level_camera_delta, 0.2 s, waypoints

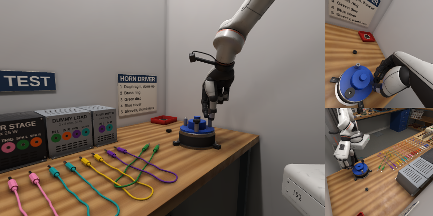R 191 123 702, 1 100 -1, 4 1 100, 21, tips 21 45 177, 34 87 178, 9 87 178, -14 57 94, -30 56 84. Base. Camera 1038, 0 14 99, 100 0 0

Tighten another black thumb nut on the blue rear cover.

R500500500500500500484t501508498i500497499m500497499r500500499l500500499 B500500500
